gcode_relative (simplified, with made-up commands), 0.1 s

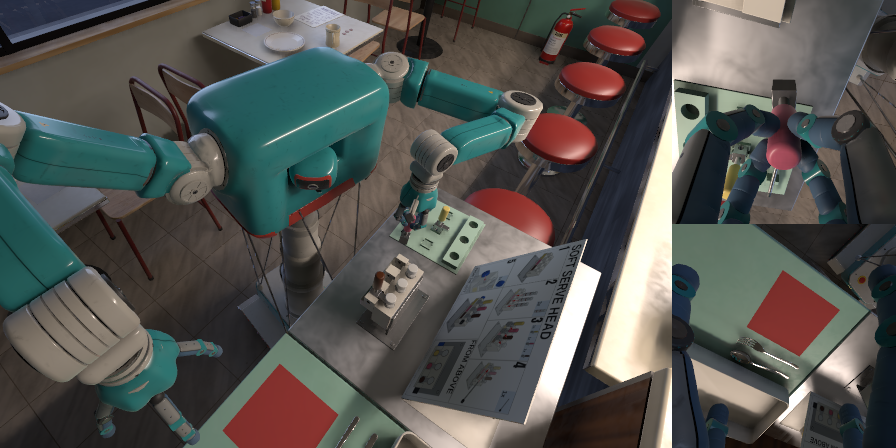R 359 -477 1199, 0 0 -100, 0 100 0, 126, tips 0 -73 123, 72 0 123, 0 72 123, -72 0 123. L 313 109 1035, 0 -1 -100, -34 -94 1, 14, tips 0 13 122, 13 0 121, 0 -15 123, -15 0 122. Base. Camera 578 -403 1699, -44 43 -79, 66 75 4

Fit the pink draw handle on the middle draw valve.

T2 G91 G1 X0.7 Y-14.8 Z4.6 A0.1 B0.0 C-10.7 S0.0
